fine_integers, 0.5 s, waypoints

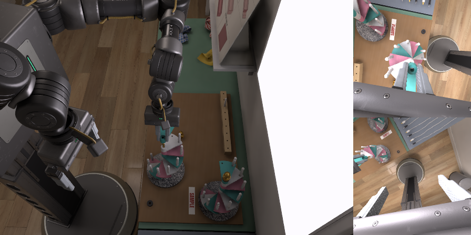R 369 -117 575, 0 0 -100, 0 -100 0, 110. L 450 151 280, 5 -24 -97, -98 -20 0, 18. Base. Camera 651 -323 1140, -17 54 -82, 96 29 -1
36896,-11749,57518,31414,-10,-5,11000,44973,15095,28034,23053,-18723,2859,1842,0,0,0

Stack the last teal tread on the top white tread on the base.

36871,-11759,57516,31416,-9,-4,11000,45000,15096,27267,23011,-18902,2883,36,-18,3,4
